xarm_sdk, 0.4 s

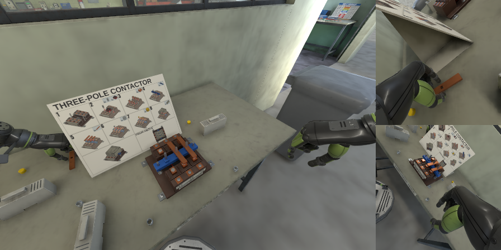R 335 -275 213, 0 0 -100, 43 90 0, 18, tips 15 24 124, 15 70 125, 6 44 74, -10 40 66, -21 39 60. L 395 543 18, 2 -1 -100, -58 81 -2, 14, tips 15 -27 124, 15 -68 126, 6 -43 74, -10 -41 66, -21 -39 59. Base. Camera 103 9 535, 72 7 -69, 9 -100 0
right.set_servo_cartesian([335.4, -274.9, 212.5, 179.9, 0.0, 154.3])
right.set_gripper_position(163)
right.move_thumb(14.9, 23.7, 124.2)
right.move_index(15.1, 70.3, 125.5)
right.move_middle(6.0, 43.8, 74.5)
right.move_ring(-9.8, 40.2, 66.1)
right.move_little(-21.0, 38.7, 59.9)
left.set_servo_cartesian([394.8, 543.4, 17.7, -178.8, 0.5, -144.4])
left.set_gripper_position(126)
left.move_thumb(14.9, -26.7, 123.9)
left.move_index(15.4, -68.4, 125.7)
left.move_middle(6.1, -43.3, 74.2)
left.move_ring(-10.0, -40.5, 65.8)
left.move_little(-21.0, -39.5, 59.3)
base.move(0.0, 0.0, 0.0)

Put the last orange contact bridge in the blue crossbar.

right.set_servo_cartesian([334.9, -275.4, 212.6, 179.9, -0.1, 154.3])
right.set_gripper_position(159)
right.move_thumb(15.0, 23.6, 124.2)
right.move_index(14.8, 69.6, 125.3)
right.move_middle(5.7, 44.0, 74.1)
right.move_ring(-9.8, 40.3, 66.1)
right.move_little(-20.7, 38.6, 60.0)
left.set_servo_cartesian([394.2, 542.7, 12.7, -178.8, 0.5, -144.3])
left.set_gripper_position(123)
left.move_thumb(15.3, -27.2, 124.1)
left.move_index(14.9, -65.4, 124.8)
left.move_middle(6.1, -43.5, 74.7)
left.move_ring(-10.1, -40.9, 65.9)
left.move_little(-21.6, -39.4, 59.3)
base.move(0.1, 0.3, 0.0)
